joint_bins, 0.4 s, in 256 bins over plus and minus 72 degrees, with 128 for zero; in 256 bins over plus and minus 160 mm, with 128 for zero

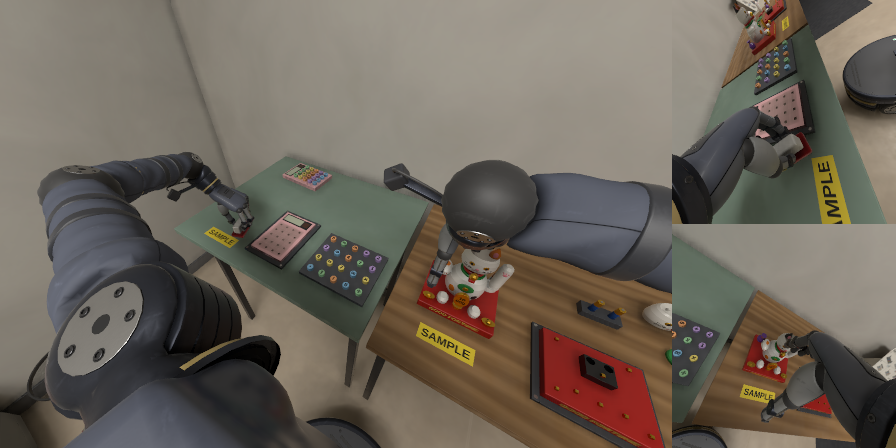R joints 107 5 -90 110 -109 95 -76, 433 85 271, 0 0 -100, 100 0 0, 96, tips 15 -12 123, 21 106 124, 4 106 125, -13 107 122, -28 104 102. L joints 108 94 -134 55 142 -79 -113, 313 660 63, 0 0 -100, -49 87 0, 16, tips 15 -32 124, 23 -63 125, 7 -63 125, -10 -40 61, -21 -40 55. Torso joints 686. Base. Camera 111 56 601, 53 49 -69, 67 -74 0

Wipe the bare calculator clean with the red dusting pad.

128 128 128 128 128 128 128 255 128 128 128 128 128 128 128 128 128 128 128 128 128 128 128 124 121 131 142 124 128 122 5 128 128 128 128 128 128 128 128 128 128 128 125 127 128 126 128 128 128 128
